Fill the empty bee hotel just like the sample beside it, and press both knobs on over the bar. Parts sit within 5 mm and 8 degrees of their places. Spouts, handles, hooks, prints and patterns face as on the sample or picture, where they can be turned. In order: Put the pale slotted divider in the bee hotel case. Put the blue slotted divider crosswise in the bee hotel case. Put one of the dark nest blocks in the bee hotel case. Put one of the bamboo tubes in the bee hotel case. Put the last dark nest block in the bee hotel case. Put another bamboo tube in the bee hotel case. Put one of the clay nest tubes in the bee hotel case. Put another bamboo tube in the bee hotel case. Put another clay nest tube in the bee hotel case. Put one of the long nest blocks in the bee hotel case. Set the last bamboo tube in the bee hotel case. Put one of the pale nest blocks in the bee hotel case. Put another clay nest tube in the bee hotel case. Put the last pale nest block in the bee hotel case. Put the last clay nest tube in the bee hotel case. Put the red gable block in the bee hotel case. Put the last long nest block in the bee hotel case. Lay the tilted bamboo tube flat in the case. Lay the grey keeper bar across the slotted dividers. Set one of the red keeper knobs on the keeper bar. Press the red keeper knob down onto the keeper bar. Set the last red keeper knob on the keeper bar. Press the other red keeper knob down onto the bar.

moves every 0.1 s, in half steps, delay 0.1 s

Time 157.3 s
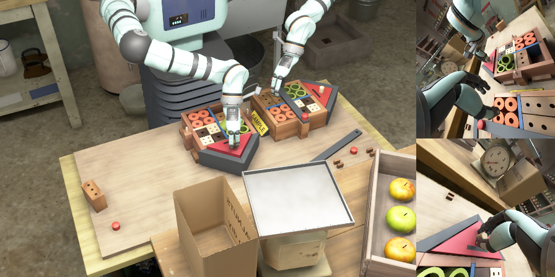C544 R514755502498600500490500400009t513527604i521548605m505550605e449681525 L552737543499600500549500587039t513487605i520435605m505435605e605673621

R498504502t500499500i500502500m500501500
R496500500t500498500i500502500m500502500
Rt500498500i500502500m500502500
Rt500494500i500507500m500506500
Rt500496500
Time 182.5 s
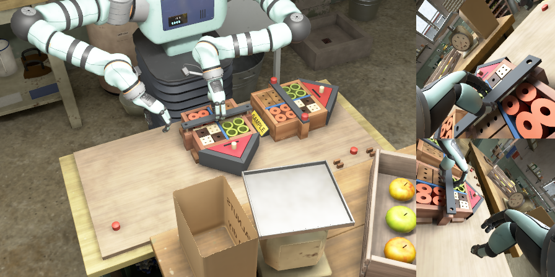C544 R459737506500600500588500453040t513513605i520565606m505565606e373670543 L503752531500600498462502592020t513477604i521445605m506445605e566700573

L502508502
L502504502
hold
hold
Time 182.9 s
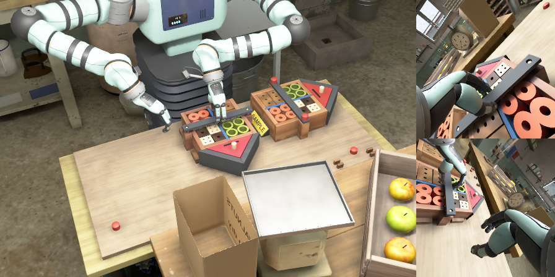C544 R459737506500600500588500453040t513513605i520565606m505565606e373670543 L503754531500600497461503592020t513477604i521445605m506445605e566702573

L500498502
hold
hold
L500502504
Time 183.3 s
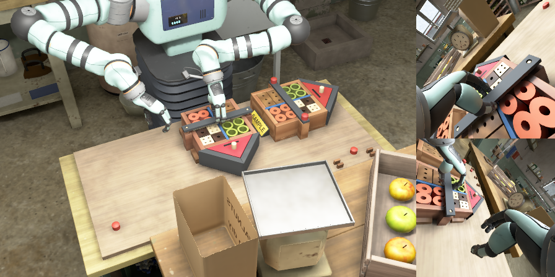C544 R459737506500600500588500453040t513513605i520565606m505565606e373670543 L503754531500600497461503592020t513477604i521445605m506445605e566702573

L500506504t501492498i499504499m499504499
L502508502t500497500i500501500m500501500
L502506502t500501500i500499500m500499500
L500504504t500501500i500499500m500499500
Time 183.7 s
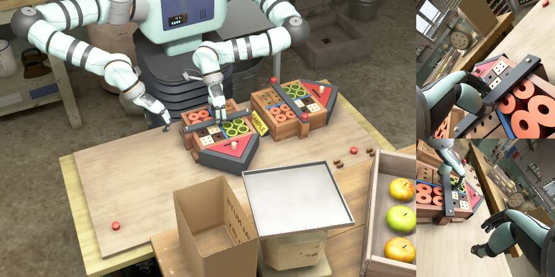C544 R459737506500600500588500453040t513513605i520565606m505565606e373670543 L503756531500600497462503592022t513478605i521444606m506444605e566704574

Lt500502500i500498500m500498500
L502498502t500502500i500497500m500497500
Lt500505500i500495500m500496500
Lt500505500
